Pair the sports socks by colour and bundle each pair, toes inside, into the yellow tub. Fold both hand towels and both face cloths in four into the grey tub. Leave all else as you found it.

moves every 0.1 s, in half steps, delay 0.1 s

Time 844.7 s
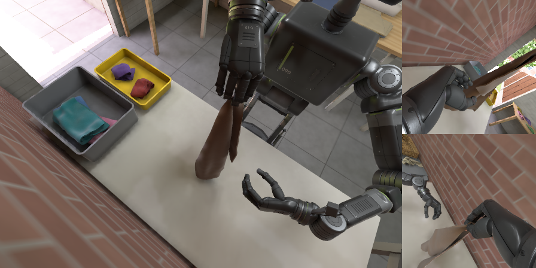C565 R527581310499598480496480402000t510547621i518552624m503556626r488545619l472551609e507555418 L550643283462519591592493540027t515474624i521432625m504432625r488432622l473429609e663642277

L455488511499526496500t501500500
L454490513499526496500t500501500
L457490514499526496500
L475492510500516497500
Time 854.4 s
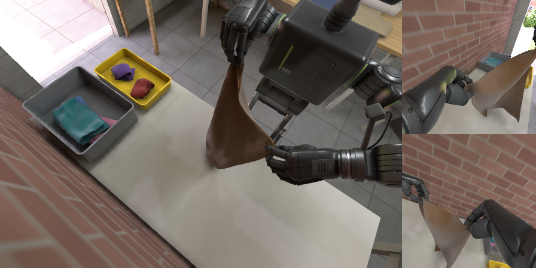C565 R532587343504593463430476432000t509547621i518551624m503557626r488545619l472551609e498567437 L555609291469582548593515534000t519455622i526442626m503447624r488449622l473447609e664605273

R512512518495518497500 L511458507479490499500t501476487i490518493m501505498r500501500
R511510517496518495500e502492493 L511462507480492501500l500501500
R510510515496516495500e497498490 L511464507482494499500i492519492
R510510513496514498500e498496488 L509466505484492500500t504477487i498522490r500501500
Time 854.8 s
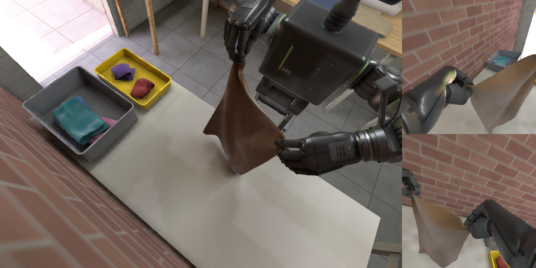C565 R534590346501591459422476443000t509547621i518551624m503557626r488546620l472551609e499566437 L557601291467588533590520538000t515452621i522441626m504448623r488450622l473447609e665598274

R509510511496512498500e502494493 L506470508486492498500
R509506511496512498500 L506472508487494500500
R507506509496510498500 L505476506489496499500
R508506507497508500500 L505480506490496500500
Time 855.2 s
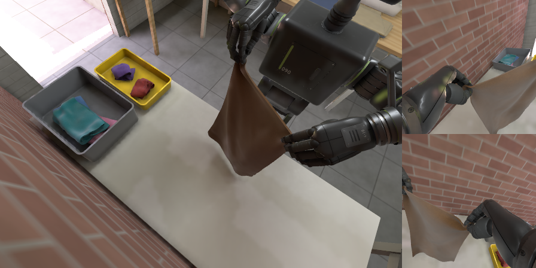C565 R535592349499590456416475451000t509547621i518551624m503557626r488546620l472551609e499565435 L558595292466591522589523540000t514451621i519441626m503448623r488451622l473448609e665592275

L502488503
R503500500500502500500 L501494502m501506497
R500498500
hold
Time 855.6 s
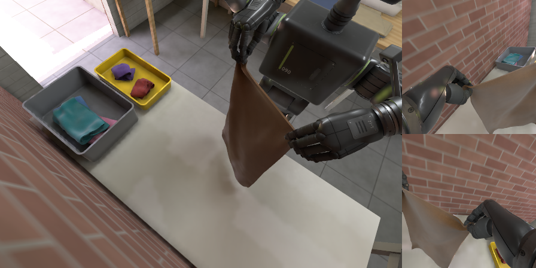C565 R536593349498589455415475455000t509547621i518551624m503557626r488546620l472551609e500564435 L559593293466592517588525541000t514451620i519441626m503448623r488451622l473448609e665590276

hold
hold
hold
R503498500
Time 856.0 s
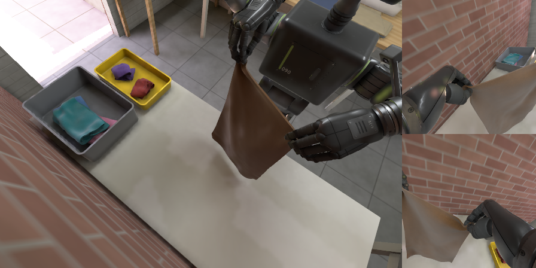C565 R536593349498589455415475455000t509547621i518551624m503557626r488546620l472551609e500564435 L559592293466592517588525541000t514451620i518441626m503448623r488451622l473448609e665590276

hold
hold
hold
R500498500
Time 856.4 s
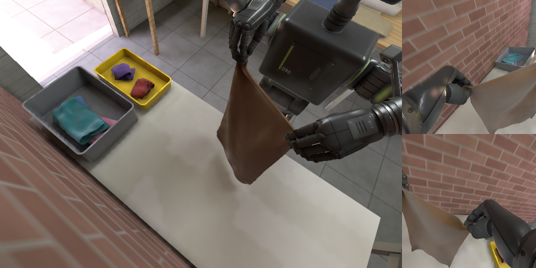C565 R537593349498589455415475455000t509547621i518551624m503557626r488546620l472551609e500563435 L559592293466592517588525541000t514451620i518441626m503448623r488451622l473448609e665590276

hold
hold
hold
hold
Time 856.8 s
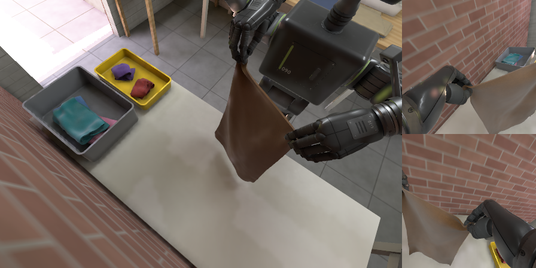C565 R537592349498589455415475455000t509547621i518551624m503557626r488546620l472551609e500563435 L559592293466592517588525541000t514451620i518441626m503448623r488451622l473448609e665590276

hold
hold
hold
hold
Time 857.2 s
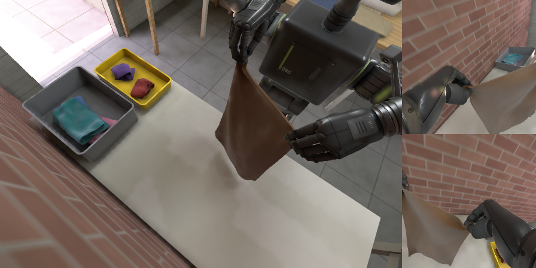C565 R537593349498589455415475455000t509547621i518551624m503557626r488546620l472551609e500563435 L559592293466592517588525541000t514451620i518441626m503448623r488451622l473448609e665590276

hold
hold
hold
hold
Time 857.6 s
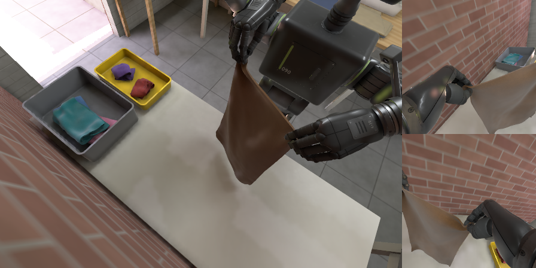C565 R537593349498589455415475455000t509547621i518551624m503557626r488546620l472551609e500563435 L559592293466592517588525541000t514451620i518441626m503448623r488451622l473448609e665590276

hold
hold
hold
hold
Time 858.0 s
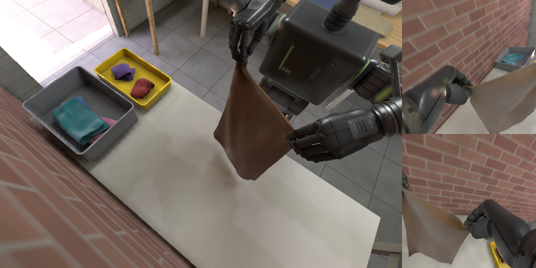C565 R537593349498589455415475455000t509547621i518551624m503557626r488546620l472551609e500563435 L559592293466592517588525541000t514451620i518441626m503448623r488451622l473448609e665590276

hold
hold
hold
hold
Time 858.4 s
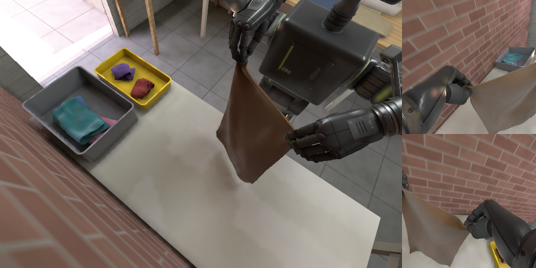C565 R537593349498589455415475455000t509547621i518551624m503557626r488546620l472551609e500563435 L559592293466592517588525541000t514451620i518441626m503448623r488451622l473448609e665590276

hold
hold
hold
hold
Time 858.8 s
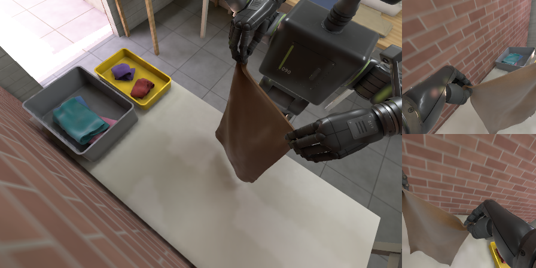C565 R537593349498589455415475455000t509547621i518551624m503557626r488546620l472551609e500563435 L559592293466592517588525541000t514451620i518441626m503448623r488451622l473448609e665590276

hold
hold
hold
hold
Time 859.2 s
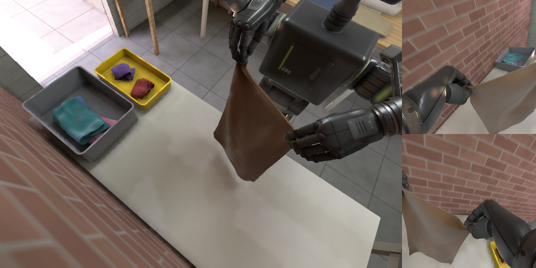C565 R537593349498589455415475455000t509547621i518551624m503557626r488546620l472551609e500563435 L559592293466592517588525541000t514451620i518441626m503448623r488451622l473448609e665590276

hold
hold
hold
hold
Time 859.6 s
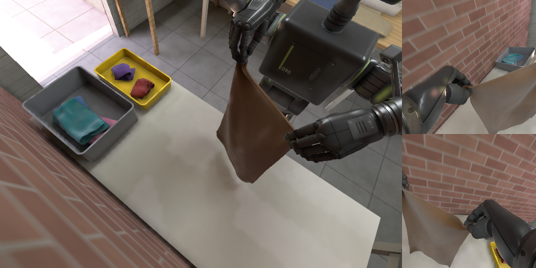C565 R537593349498589455415475455000t509547621i518551624m503557626r488546620l472551609e500563435 L559592293466592517588525541000t514451620i518441626m503448623r488451622l473448609e665590276

hold
hold
hold
hold
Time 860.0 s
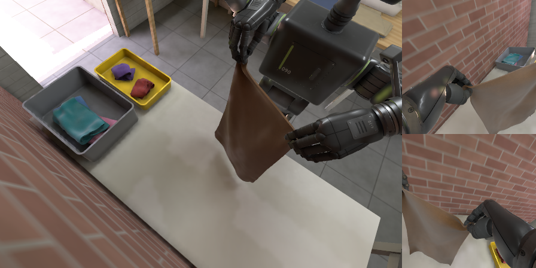C565 R537593349498589455415475455000t509547621i518551624m503557626r488546620l472551609e500563435 L559592293466592517588525541000t514451620i518441626m503448623r488451622l473448609e665590276

hold
R500500500 L500502500
R494512499499500498500 L496514498
R490528497 L490528497
R483534495498500497500 L485534494
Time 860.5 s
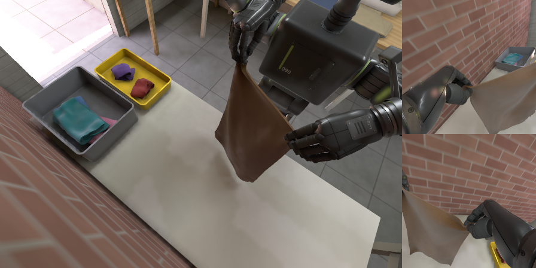C565 R536593349498589455415475455000t509547621i518551624m503557626r488546620l472551609e500564435 L559594292466592517588525541000t514451620i518441626m503448623r488451622l473448609e665591275

R479534493 L478534492
R474532493497500500500 L474532490
R468532489497500500500 L468530489
R462528487 L463526486
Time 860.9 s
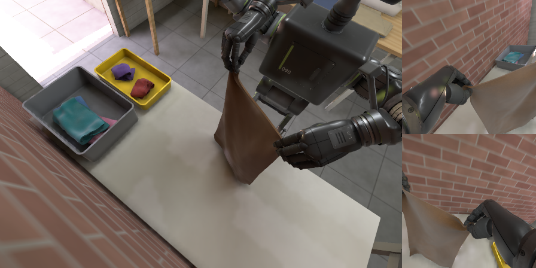C565 R532601348499589454414475455000t509547621i518551624m503557626r488546620l472551609e496569435 L554601291466592517588525540000t514451620i518441626m503448623r488451622l473448609e663594274

R458526485499500498500 L458526485e468502498
R452526485496500498500 L452526485
R449526484 L451526483
R451530483497500500500 L451528483
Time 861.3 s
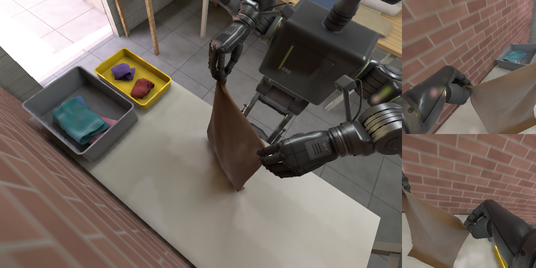C565 R523607344500588452414475455000t509547621i518551624m503557626r488546620l472551609e492577437 L546607287466592517588525540000t514451620i518441626m503448623r488451622l473448609e656596273

R453530483497500500500 L452530482
R455532485e491532517 L455532482
R458532485497500500500 L459534484
R460534486 L460534486
